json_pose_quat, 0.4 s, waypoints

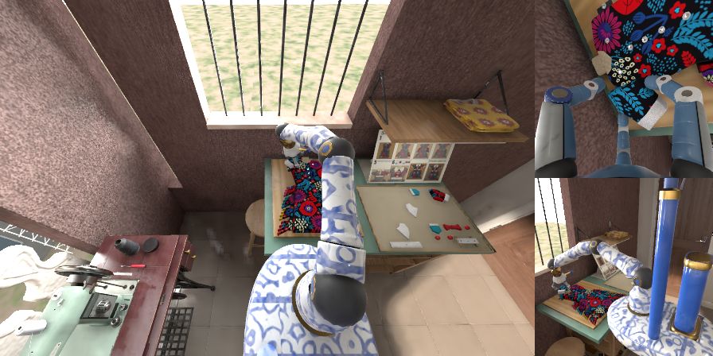R 716 -8 123, 25 -35 -90, -50 75 -43, 67, tips 0 -39 146, 37 20 147, -38 20 147. Base. Head 0 52. Camera 16 151 829, 62 0 -78, 0 -100 0
{"arm": {"position": [0.716, -0.008, 0.123], "rotation": [0.069, -0.283, 0.934, -0.208], "gripper": 0.067, "thumb": [0.000, -0.039, 0.146], "index": [0.037, 0.020, 0.147], "middle": [-0.038, 0.020, 0.147]}, "base": [0.000, 0.000, 0.000], "head": [0.002, 0.900]}

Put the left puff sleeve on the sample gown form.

{"arm": {"position": [0.724, 0.026, 0.087], "rotation": [0.070, -0.283, 0.935, -0.201], "gripper": 0.063, "index": [0.035, 0.021, 0.147], "middle": [-0.035, 0.021, 0.146]}, "head": [0.003, 0.900]}
